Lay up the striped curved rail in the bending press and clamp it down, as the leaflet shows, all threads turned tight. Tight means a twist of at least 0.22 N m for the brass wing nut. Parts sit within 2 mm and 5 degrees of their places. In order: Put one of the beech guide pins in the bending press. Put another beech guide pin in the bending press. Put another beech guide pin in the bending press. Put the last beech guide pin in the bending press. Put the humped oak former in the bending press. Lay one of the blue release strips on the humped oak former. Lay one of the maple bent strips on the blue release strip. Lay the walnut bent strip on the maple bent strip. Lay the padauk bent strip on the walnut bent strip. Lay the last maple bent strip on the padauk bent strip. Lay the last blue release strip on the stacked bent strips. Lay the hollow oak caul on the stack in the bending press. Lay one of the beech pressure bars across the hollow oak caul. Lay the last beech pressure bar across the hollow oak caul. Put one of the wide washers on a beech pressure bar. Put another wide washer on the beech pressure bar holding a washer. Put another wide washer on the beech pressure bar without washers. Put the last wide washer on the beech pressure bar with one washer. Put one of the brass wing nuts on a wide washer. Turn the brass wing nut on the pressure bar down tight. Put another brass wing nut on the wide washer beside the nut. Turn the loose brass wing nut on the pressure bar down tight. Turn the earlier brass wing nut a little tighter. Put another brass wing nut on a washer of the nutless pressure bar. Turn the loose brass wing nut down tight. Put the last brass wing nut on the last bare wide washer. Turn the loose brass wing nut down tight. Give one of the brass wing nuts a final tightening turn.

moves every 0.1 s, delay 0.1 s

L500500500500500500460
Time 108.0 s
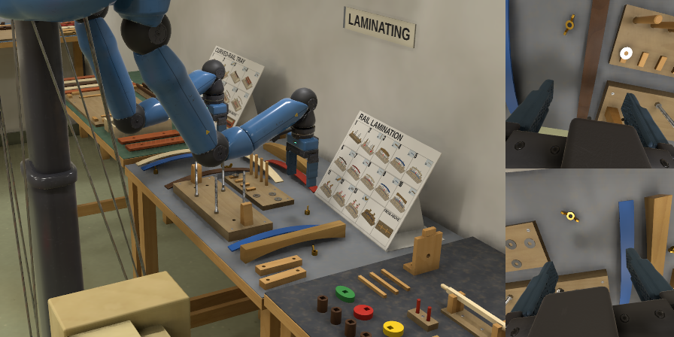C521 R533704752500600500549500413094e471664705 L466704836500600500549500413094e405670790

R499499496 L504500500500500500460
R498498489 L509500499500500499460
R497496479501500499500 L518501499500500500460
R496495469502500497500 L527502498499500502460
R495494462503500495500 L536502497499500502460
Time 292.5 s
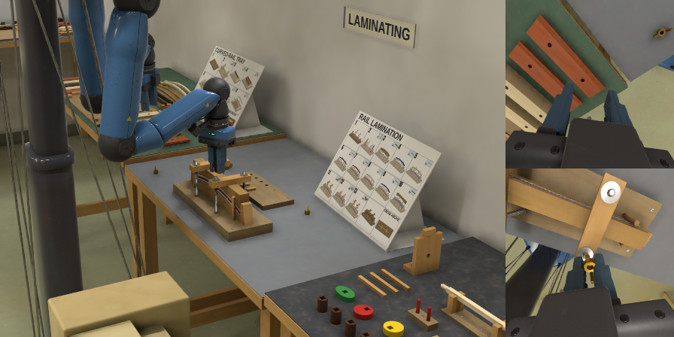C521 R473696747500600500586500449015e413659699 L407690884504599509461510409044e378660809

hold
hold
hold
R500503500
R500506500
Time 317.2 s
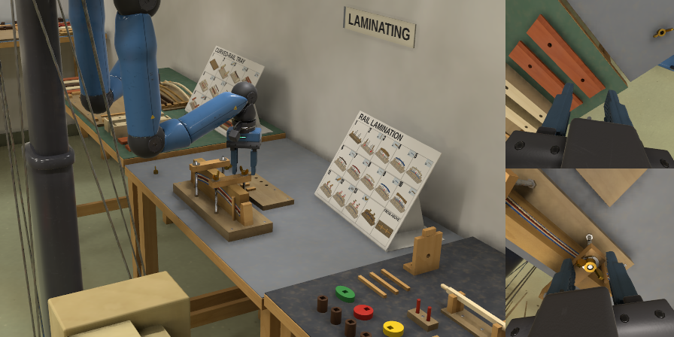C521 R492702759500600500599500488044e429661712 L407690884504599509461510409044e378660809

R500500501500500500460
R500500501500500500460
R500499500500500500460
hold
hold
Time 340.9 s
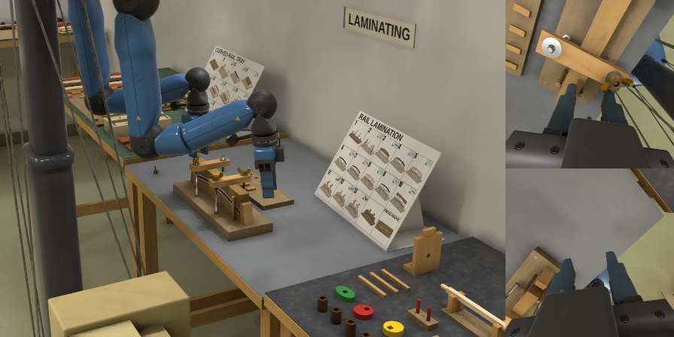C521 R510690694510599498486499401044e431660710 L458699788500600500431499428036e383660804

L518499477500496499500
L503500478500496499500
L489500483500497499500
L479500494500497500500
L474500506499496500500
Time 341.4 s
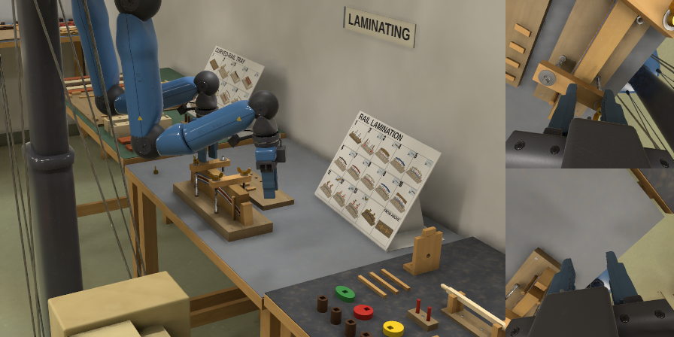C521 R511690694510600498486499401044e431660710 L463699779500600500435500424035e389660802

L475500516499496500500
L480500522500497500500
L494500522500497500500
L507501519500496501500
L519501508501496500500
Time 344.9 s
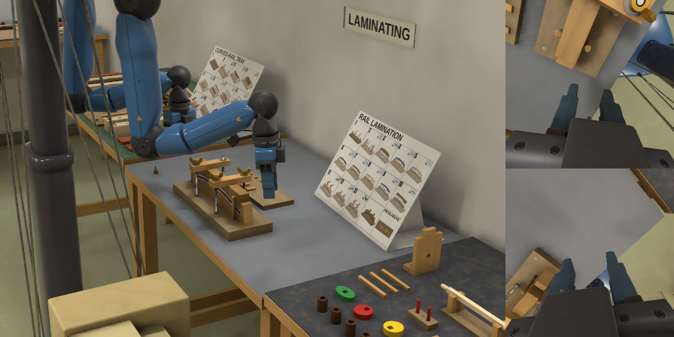C521 R510690694510600498486500401044e431660710 L440702806500600499425499434032e362659806

L474524540501515499500
L474524540501516500500
L474523541501516500500
L475523540501515500500
L477521537501514500500
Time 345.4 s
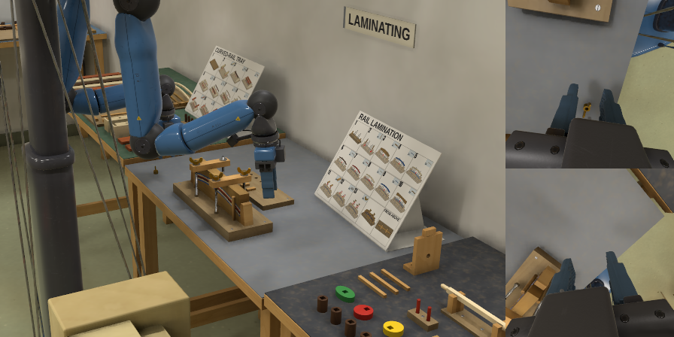C521 R510690694510600498486500401044e431660710 L424717831500600499408500462032e354657792

L480518533502512500500
L485513525502509500500
L490508516501506500500
L495504508
hold
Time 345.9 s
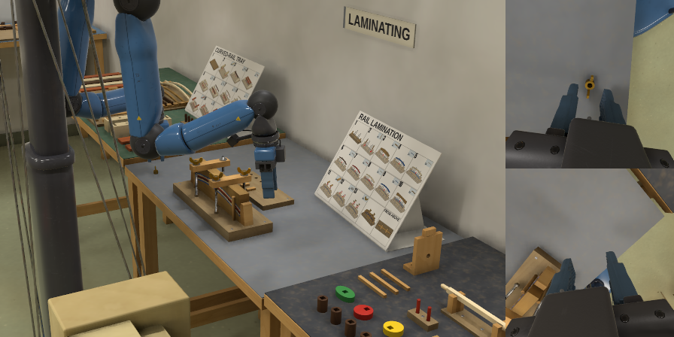C521 R510690694510600498486499401044e431660710 L416725844501600499402500478032e359657789

hold
hold
L500505500
L501512500
L501519500
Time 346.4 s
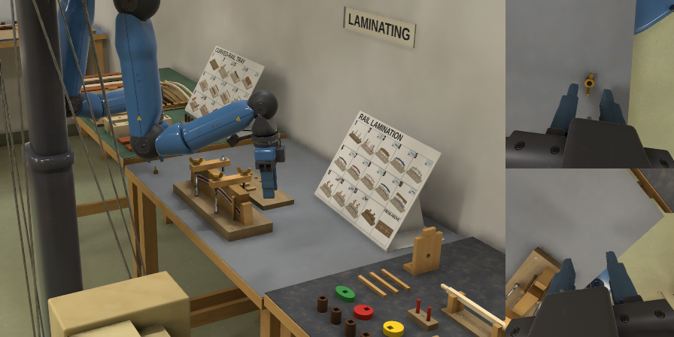C521 R510690694510600498486499401044e431660710 L416726844500600500402500479032e359657789

L500522501
L500518501
L500511500
L500505499
hold
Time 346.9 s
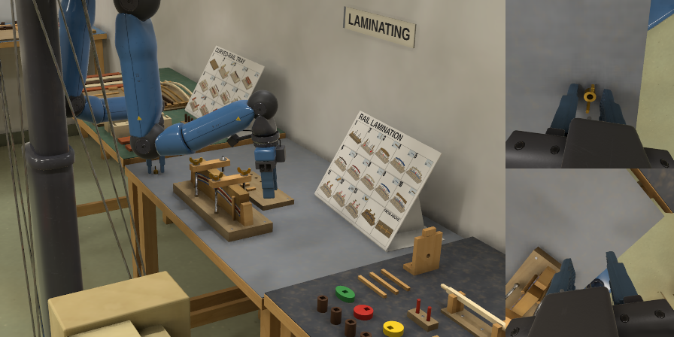C521 R510690694510600498486499401044e431660710 L416735845500600500402500479032e360658790

L500500500
L500500500500500500468
hold
hold
hold
hold
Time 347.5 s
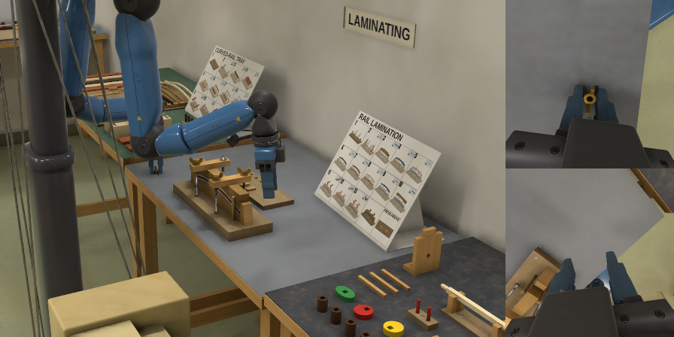C521 R510690694510600498486499401044e431660710 L416736844500600500402500479015e360658790

hold
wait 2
L501492499500499500500
L503484497500498500500
L508480492500495500500
L515479487500491500500
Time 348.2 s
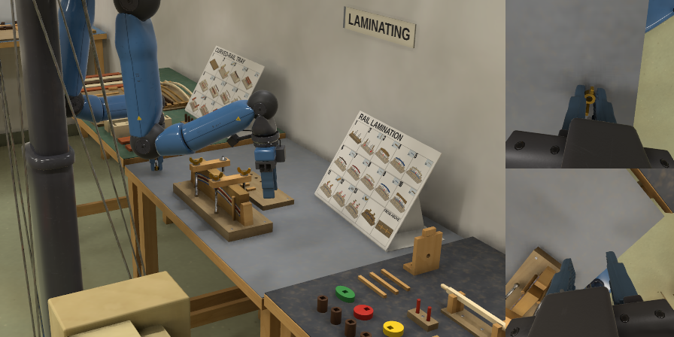C521 R510690694510600498486499401044e431660710 L417731843500600500403500476015e360658790

L522478481500487500500
L527478476499483500500
L528478475499482500500
L529478475499482500500
L529479474499482500500
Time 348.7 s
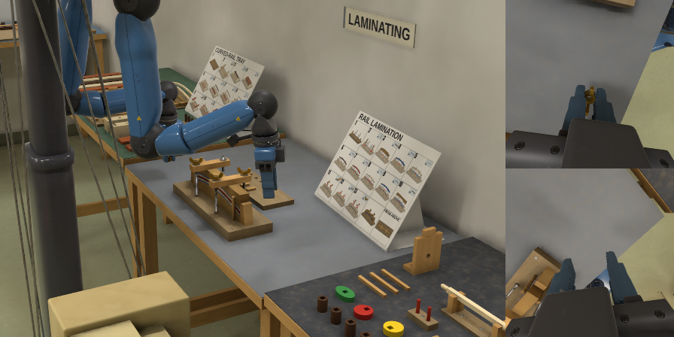C521 R510690694510600498486499401044e431660710 L432718830500600500416500446015e358658798

L529478474499482500500
L529478474499482500500
L529478474499482500500
L529479474500482500500
L529479474500482500500
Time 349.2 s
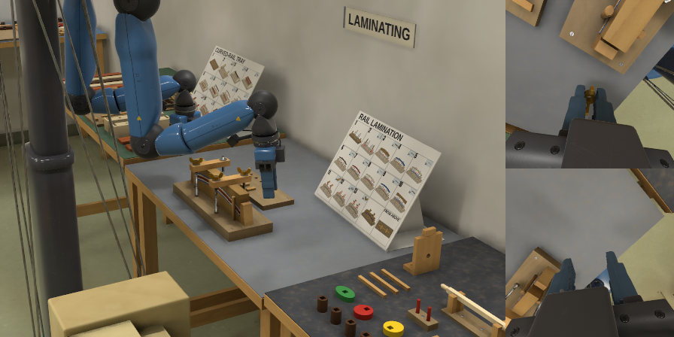C521 R510690694510600498486499401044e431660710 L446707817500600500436500423015e367660804

L529482474499482500500
L528485474499482500500
L528487474499482500500
L529488475499483500500
L529488475500483500500
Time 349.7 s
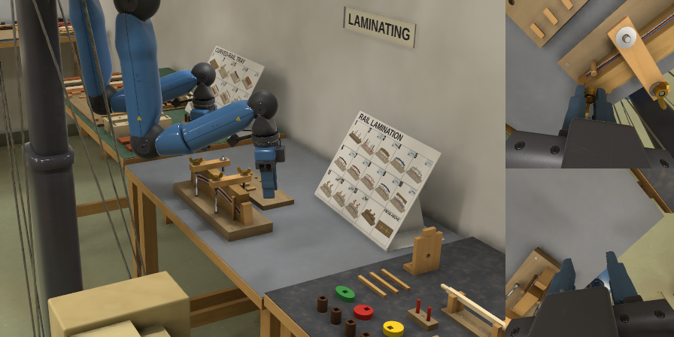C521 R510690694510600498486499401044e431660710 L462698802500600500467500406015e383660806

L527490476500483500500
L522495479500485499500
L517500484499489499500
L511506490499493500500
L506510495500496500500
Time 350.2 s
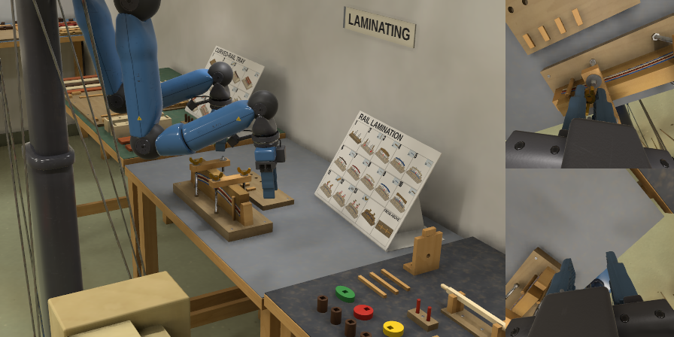C521 R510690694510600498486499401044e431660710 L474696791500600500493500400015e398658802

L503507498
hold
hold
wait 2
L500503500
L500506500
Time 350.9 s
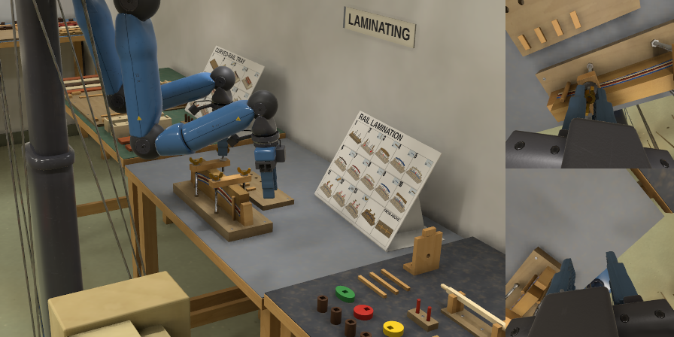C521 R510690694510600498486499401044e431660710 L476698790500600500495500400015e399658802

L500506500
L500505500
hold
L500501500500503500500
L500501500500519500500
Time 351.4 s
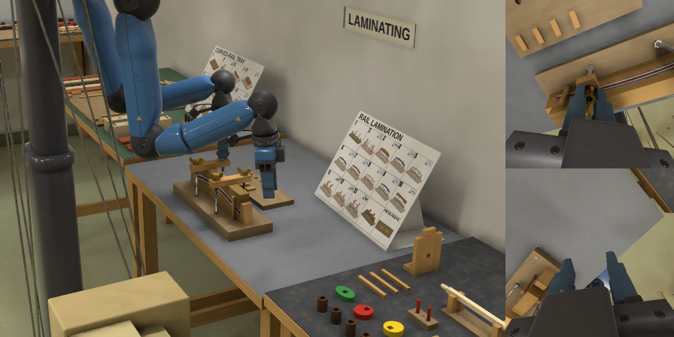C521 R510690694510599498486499401044e431660710 L475701790500600500495500400015e398658802

L500501500500536500500
L500501500500544500500
L500501500500546500500
L500501500500546500500
L500501500500543500500
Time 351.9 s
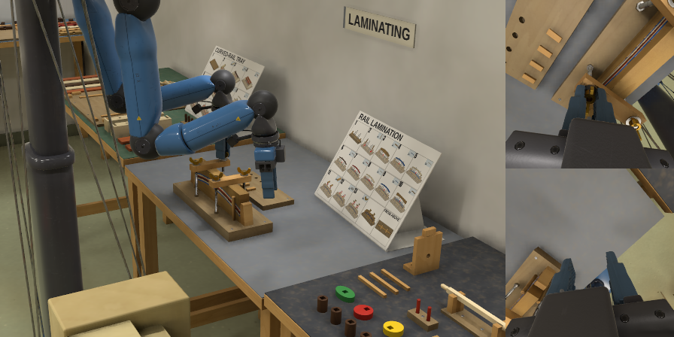C521 R510690694510600498486499401044e431660710 L475701790500600500430500428015e398658802

L500501500500526500500
L500501500500509500500
hold
hold
L500501500500500500521
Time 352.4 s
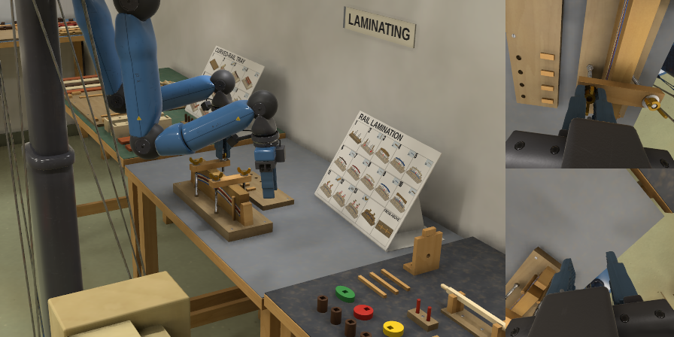C521 R510690694510600498486499401044e431660710 L475701790500600500411500454015e398658802

hold
hold
hold
hold
hold
L500498500
